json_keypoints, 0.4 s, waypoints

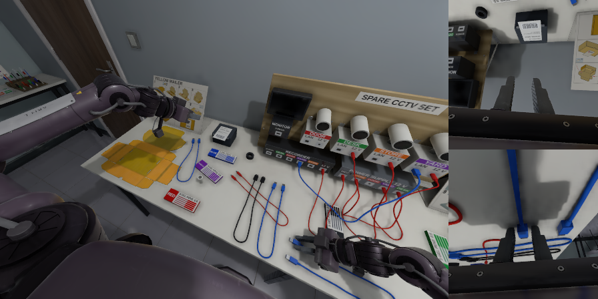R 364 -162 17, 6 65 -76, -100 9 0, 24. L 554 353 313, 76 -21 -62, 26 97 0, 25. Base. Head 24 46. Camera 128 33 659, 63 28 -72, 41 -91 0
{"right": {"points": [357.1, -239.8, 108.0, 386.0, -163.9, 16.9, 342.4, -160.0, 16.9]}, "left": {"points": [462.4, 377.3, 387.4, 559.4, 374.4, 313.3, 547.7, 331.0, 313.4]}, "base": [0.0, 0.0, 0.000], "head": [0.417, 0.804]}

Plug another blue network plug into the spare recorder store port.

{"right": {"points": [357.3, -239.9, 108.1, 374.5, -163.1, 17.1, 354.6, -161.3, 17.0]}, "left": {"points": [462.4, 377.5, 387.4, 559.4, 374.5, 313.3, 547.7, 331.1, 313.4]}, "base": [0.2, 0.0, 0.000]}
